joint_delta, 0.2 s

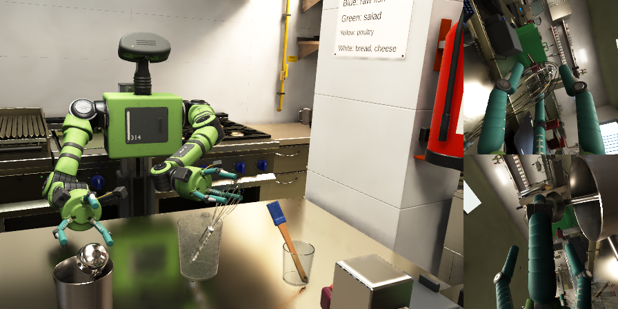R joints 44 19 -16 71 -165 19 -93, 786 -252 191, 100 9 1, 3 -23 -97, 88. L joints 90 -7 -116 48 11 -83 29, 750 65 227, 88 48 7, -14 10 99, 58. Torso joints 700. Camera 1552 -298 538, -88 40 -24, 40 92 4

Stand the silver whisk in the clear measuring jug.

R500500500501500500500500 L485496499493494499510522
